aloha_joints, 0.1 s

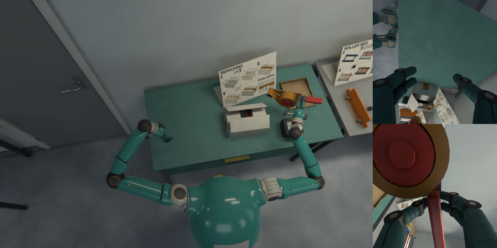R joints 13 69 30 120 6 -53 46, 556 -567 272, 90 -44 0, 11 22 97, 16, tips 0 -17 145, 12 15 147, -12 16 146. L joints 108 100 -62 112 -58 78 61, 467 264 229, 14 -40 -91, 94 35 0, 69, tips 0 43 146, 12 -43 146, -12 -43 146. Torso joints 389. Base. Camera -74 172 1595, 39 -2 -92, -12 -99 -3
[1.883, 1.738, -1.076, 1.947, -1.013, 1.368, 1.069, 0.55, 0.000, 0.043, 0.146, 0.012, -0.043, 0.146, -0.012, -0.043, 0.146, 0.223, 1.199, 0.518, 2.102, 0.110, -0.931, 0.799, 0.13, 0.000, -0.017, 0.145, 0.012, 0.015, 0.147, -0.012, 0.016, 0.146, 0.389, 0.000, 0.000, 0.000]

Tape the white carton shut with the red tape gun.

[1.880, 1.742, -1.076, 1.948, -1.011, 1.366, 1.065, 0.55, 0.000, 0.043, 0.146, 0.012, -0.043, 0.146, -0.012, -0.043, 0.146, 0.227, 1.198, 0.517, 2.105, 0.110, -0.937, 0.803, 0.01, 0.000, 0.007, 0.132, 0.012, -0.004, 0.139, -0.012, -0.003, 0.138, 0.389, -0.008, -0.028, -0.036]
